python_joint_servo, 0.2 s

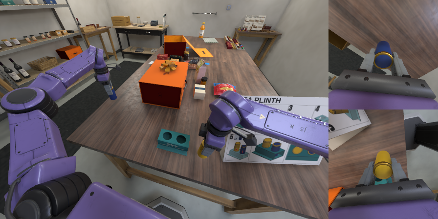R joints 108 35 92 119 71 114 137, 370 -56 119, 0 0 -100, -100 -1 0, 43. L joints 123 61 55 59 68 115 -98, 545 548 119, 0 0 -100, -82 -58 0, 43. Torso joints 705. Base. Camera 127 28 524, 66 25 -71, 35 -94 0
right.servo_j([1.881, 0.602, 1.601, 2.075, 1.238, 1.987, 2.392])
right.gripper.move(0.043)
left.servo_j([2.153, 1.060, 0.968, 1.034, 1.183, 2.007, -1.719])
left.gripper.move(0.043)
torso.move(0.705)
base.move(0.000, 0.000, 0.000)

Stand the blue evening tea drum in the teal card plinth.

right.servo_j([1.918, 0.459, 1.597, 1.946, 1.273, 1.982, 2.122])
right.gripper.move(0.033)
left.servo_j([2.223, 1.185, 1.016, 1.291, 1.072, 2.081, -1.302])
left.gripper.move(0.033)
